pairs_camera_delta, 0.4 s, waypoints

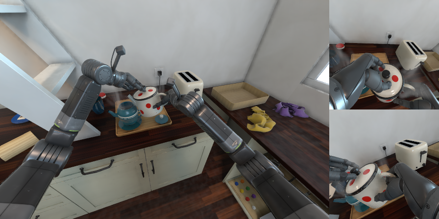R -29 -43 625, -75 27 60, 33 -63 70, 21, tips 15 2 126, 21 42 62, 6 33 89, -11 65 121, -34 78 112. L -109 -107 600, 71 41 57, 34 50 -80, 29, tips 15 -16 124, 15 -77 126, 6 -44 74, -10 -40 65, -22 -39 59. Base. Head 0 38. Camera 562, 0 -78 -62

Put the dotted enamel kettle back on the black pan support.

R: position x=+0 y=-1 z=-2 rotation rx=+0.3 ry=-0.5 rz=+0.6 grip=-15 thumb thumb_x=+1 thumb_y=+7 thumb_z=+1 index index_x=+0 index_y=+0 index_z=-4 middle middle_x=+0 middle_y=+0 middle_z=+0 ring ring_x=+1 ring_y=-3 ring_z=+0 little little_x=+0 little_y=+0 little_z=+0 | L: position x=-13 y=-15 z=-16 grip=+1 thumb thumb_x=+0 thumb_y=+0 thumb_z=+0 index index_x=+0 index_y=+0 index_z=+0 middle middle_x=+0 middle_y=+0 middle_z=+0 ring ring_x=+0 ring_y=+0 ring_z=+0 little little_x=+0 little_y=+0 little_z=+0
